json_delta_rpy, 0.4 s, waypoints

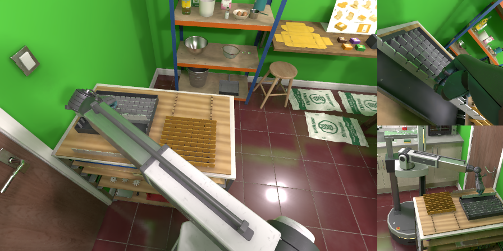R 516 664 996, 0 -4 -100, 99 11 -1, 0, tips 15 41 122, 23 53 121, 6 53 123, -8 28 65, -17 31 58. Base. Head 10 53. Camera 26 187 1669, 59 11 -80, 18 -98 0

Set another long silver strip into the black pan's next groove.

{"arm": {"position": {"x": 3.3, "y": -0.3, "z": -8.5}, "rotation": {"roll": -0.5, "pitch": 0.3, "yaw": 0.1}, "thumb": {"thumb_x": 1.6, "thumb_y": 15.0, "thumb_z": -6.7}, "index": {"index_x": -0.6, "index_y": -6.0, "index_z": -1.7}, "middle": {"middle_x": 0.1, "middle_y": -8.0, "middle_z": -3.7}, "ring": {"ring_x": -0.3, "ring_y": 0.2, "ring_z": -1.2}, "little": {"little_x": 0.8, "little_y": 0.1, "little_z": 0.4}}, "base": {"forward": 0.1, "left": -0.2, "turn_left": 0.0}}
